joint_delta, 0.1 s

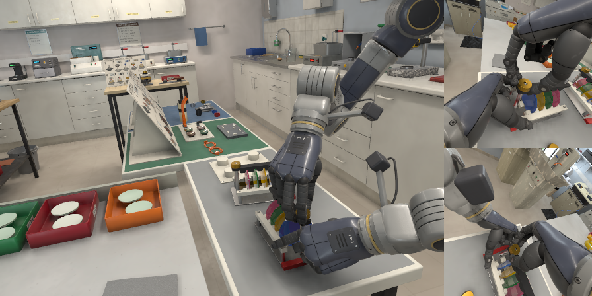R joints 25 38 -64 99 32 -77 8, 477 -3 963, 0 0 -100, 75 66 0, 25, tips 15 26 125, 24 65 125, 6 66 125, -10 42 58, -21 41 52. L joints 71 14 -94 93 43 -38 28, 475 -6 896, 1 -76 -65, -100 -1 -1, 61, tips 16 4 125, 16 -99 126, 6 -45 63, -11 -43 56, -22 -42 51. Torso joints 658. Base. Camera 712 428 1274, -21 -91 -35, -96 25 -8

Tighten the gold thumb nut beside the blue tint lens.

R516556509424719520218501t500501500i500501500m500500500r500498506l500499505 L498500502499501498501485t501466500i501537501m500500500r500500500l500500500 B500500500
